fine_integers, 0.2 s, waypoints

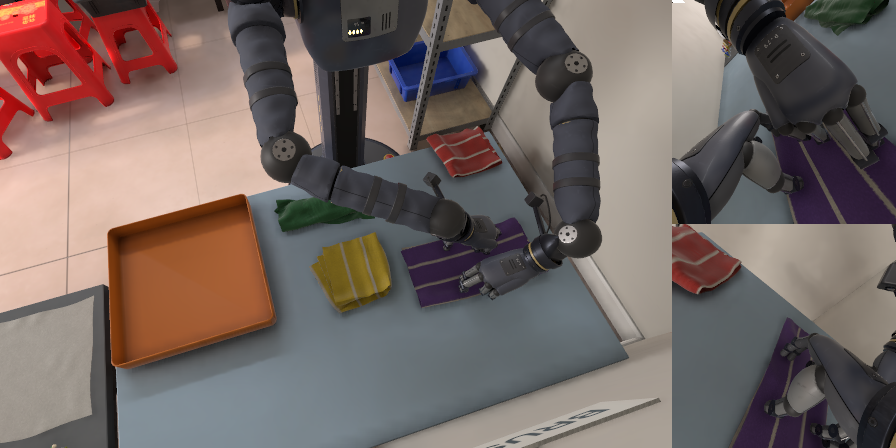R 551 105 17, 0 0 -100, 3 100 0, 75, tips 15 1 124, 24 92 126, 6 92 126, -10 40 66, -21 40 59. L 647 102 17, 0 -1 -100, 3 100 -1, 75, tips 15 -2 124, 24 -91 126, 7 -92 125, -10 -40 66, -21 -39 60. Base. Camera 829 -262 847, -44 10 -89, 28 96 -3
55080,10492,1664,-539,-31396,33,7536,1481,140,12444,2367,9166,12562,641,9185,12555,-1000,4024,6586,-2110,3962,5912,64652,10238,1730,-492,-31403,91,7491,1490,-158,12438,2420,-9123,12573,676,-9175,12502,-993,-4048,6604,-2096,-3887,5961,0,0,0

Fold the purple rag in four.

55113,10489,1535,-533,-31404,30,6688,1481,640,12444,2366,8766,12562,641,8686,12555,-1002,4023,6585,-2170,3962,5864,64592,10232,1584,-496,-31404,90,6688,1490,-658,12438,2320,-8823,12573,676,-8675,12502,-997,-4055,6602,-2066,-3880,5965,1,-1,-3
